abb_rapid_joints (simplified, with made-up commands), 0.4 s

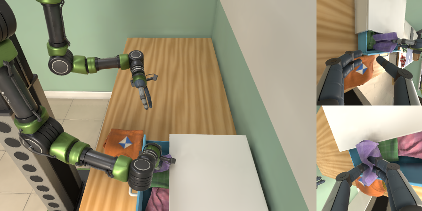R joints 17 -2 88 70 -92 82, 478 -159 955, 16 48 -86, -15 -85 -50, 0, tips 0 -7 146, 12 4 147, -12 5 147. L joints 12 -15 105 81 -92 74, 417 89 1016, 29 -61 -73, -7 -78 62, 32, tips 0 25 146, 12 -24 147, -12 -24 147. Torso joints 803. Base. Camera 510 -727 1765, -4 74 -67, 100 4 -1
T_ROB_R: MoveAbsJ [16.8,-1.6,88.5,70.1,-92.2,81.9], v10, fine, tool0;
T_ROB_R: g_MoveTo 0.0;
T_ROB_R: Set_thumb [0.0,-7.2,145.6];
T_ROB_R: Set_index [11.5,4.4,147.0];
T_ROB_R: Set_middle [-11.5,5.0,146.9];
T_ROB_L: MoveAbsJ [12.4,-15.0,105.0,80.8,-91.9,73.9], v10, fine, tool0;
T_ROB_L: g_MoveTo 32.4;
T_ROB_L: Set_thumb [0.0,25.3,145.8];
T_ROB_L: Set_index [11.5,-24.3,146.7];
T_ROB_L: Set_middle [-11.5,-24.2,146.5];
Set_torso [803.3];
Set_base [0.0,0.0,0.0];

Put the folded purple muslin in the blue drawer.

T_ROB_R: MoveAbsJ [23.1,1.6,80.5,73.2,-97.4,77.0], v80, fine, tool0;
T_ROB_R: Set_thumb [0.0,17.8,131.1];
T_ROB_R: Set_index [11.5,-14.5,136.9];
T_ROB_R: Set_middle [-11.5,-15.1,136.4];
T_ROB_L: g_MoveTo 32.6;
T_ROB_L: Set_thumb [0.0,25.7,145.2];
T_ROB_L: Set_index [11.5,-24.6,146.4];
T_ROB_L: Set_middle [-11.5,-24.5,146.4];
Set_base [0.1,-0.1,0.0];
